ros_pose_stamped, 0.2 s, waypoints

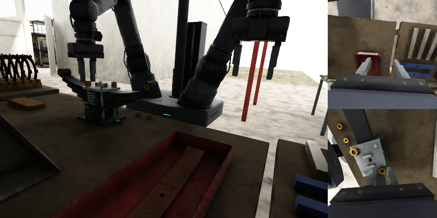R 449 -121 153, 0 0 -100, 99 -16 0, 27. L 392 415 222, 0 0 -100, -1 100 0, 66. Base. Camera 914 484 258, -82 -49 -28, -53 85 5
right_pose: {position: {x: 0.4493, y: -0.1206, z: 0.1530}, orientation: {x: -0.760, y: -0.650, z: 0.000, w: 0.000}}
right_gripper: {position: 0.0273}
left_pose: {position: {x: 0.3925, y: 0.4146, z: 0.2217}, orientation: {x: -0.005, y: 1.000, z: -0.001, w: 0.000}}
left_gripper: {position: 0.0659}
base: {forward: 0.0000, left: 0.0000, turn_left: 0.000}

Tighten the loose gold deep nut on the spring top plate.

right_pose: {position: {x: 0.4487, y: -0.1203, z: 0.1531}, orientation: {x: -0.555, y: -0.832, z: 0.000, w: 0.001}}
left_pose: {position: {x: 0.3925, y: 0.4142, z: 0.2217}, orientation: {x: -0.005, y: 1.000, z: -0.001, w: 0.000}}
base: {forward: 0.0003, left: 0.0003, turn_left: -0.001}
